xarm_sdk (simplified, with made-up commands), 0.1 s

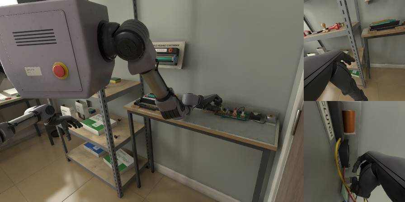R 520 -610 31, -26 -81 -52, 82 -47 32, 2, tips 13 34 108, 22 57 110, 5 44 69, -11 41 61, -27 39 54. L 222 216 13, 9 -37 -92, -100 -7 -7, 96, tips 15 12 123, 26 -105 124, 5 -106 125, -16 -106 122, -40 -102 103. Base. Camera -498 -388 503, 91 19 -38, 18 -98 -7
right.set_servo_cartesian([519.5, -609.8, 31.2, 148.7, 52.1, 34.5])
right.set_gripper_position(16)
right.move_thumb(13.0, 33.6, 108.1)
right.move_index(21.7, 56.8, 109.8)
right.move_middle(5.0, 44.0, 68.9)
right.move_ring(-11.5, 41.0, 61.0)
right.move_little(-27.4, 38.8, 54.5)
left.set_servo_cartesian([222.4, 216.4, 12.5, -175.8, -22.1, -87.5])
left.set_gripper_position(850)
left.move_thumb(15.0, 12.0, 123.1)
left.move_index(25.9, -105.4, 124.4)
left.move_middle(5.0, -106.2, 125.3)
left.move_ring(-16.1, -106.4, 121.7)
left.move_little(-39.7, -102.0, 103.2)
base.move(0.0, 0.0, 0.0)

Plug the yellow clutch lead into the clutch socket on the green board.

right.set_servo_cartesian([520.3, -609.7, 31.1, 148.6, 52.1, 34.4])
right.set_gripper_position(72)
right.move_thumb(16.0, 29.6, 108.1)
right.move_index(22.7, 63.8, 108.8)
right.move_middle(5.0, 43.6, 73.3)
right.move_ring(-11.5, 40.0, 66.0)
right.move_little(-27.4, 37.8, 59.5)
left.set_servo_cartesian([222.5, 216.4, 12.3, -175.7, -22.1, -87.5])
base.move(0.1, 0.0, 0.0)
